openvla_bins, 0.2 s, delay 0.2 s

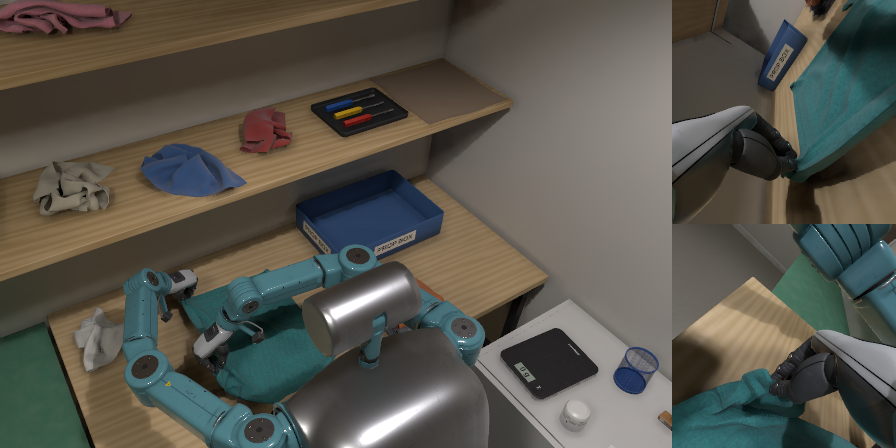R -289 343 1463, 4 72 69, -92 29 -25, 0, tips 16 38 125, 22 51 126, 4 48 126. L -416 196 1680, -14 50 85, -67 59 -46, 0, tips 14 -39 124, 21 -50 125, 6 -50 125. Base. Camera 1311, 4 -76 -65

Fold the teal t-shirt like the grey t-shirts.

143 117 131 131 131 125 1 128 128 128 128 128 128 128 128 128 135 124 130 133 132 126 0 128 128 128 128 128 128 128 128 128 128 128 128
